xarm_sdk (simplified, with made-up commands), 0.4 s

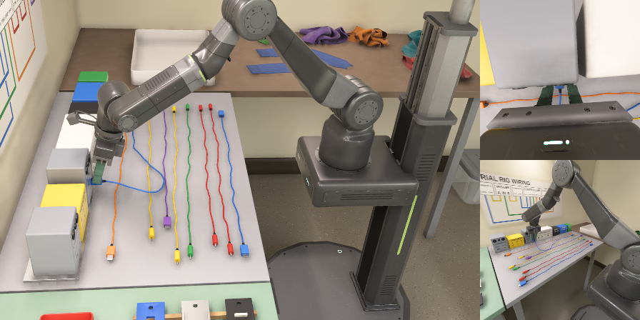R 746 110 860, 27 0 -96, -1 -100 0, 27. Base. Camera 564 1259 1689, -13 -82 -56, -99 11 6
arm.set_servo_cartesian([745.7, 110.4, 859.9, 179.9, -15.6, -0.4])
arm.set_gripper_position(207)
base.move(0.0, 0.0, 0.0)

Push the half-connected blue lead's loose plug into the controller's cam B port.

arm.set_servo_cartesian([713.8, 34.4, 889.3, 179.9, -15.4, -14.4])
arm.set_gripper_position(230)
base.move(0.0, 0.1, 0.0)
